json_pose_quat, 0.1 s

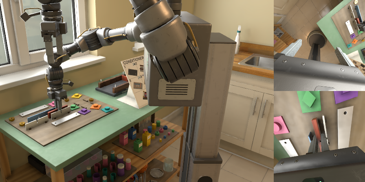R 583 -357 40, 0 0 -100, -78 62 0, 11. L 456 35 451, 0 0 -100, 0 -100 0, 110. Base. Camera 195 936 693, -3 -92 -38, -100 2 2
{"right": {"position": [0.583, -0.357, 0.040], "rotation": [0.001, 0.434, -0.901, 0.001], "gripper": 0.011}, "left": {"position": [0.456, 0.035, 0.451], "rotation": [0.000, -1.000, 0.000, 0.000], "gripper": 0.110}, "base": [0.000, 0.000, 0.000]}

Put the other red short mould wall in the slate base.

{"right": {"position": [0.583, -0.357, 0.062], "rotation": [0.000, 0.434, -0.901, 0.001], "gripper": 0.000}}
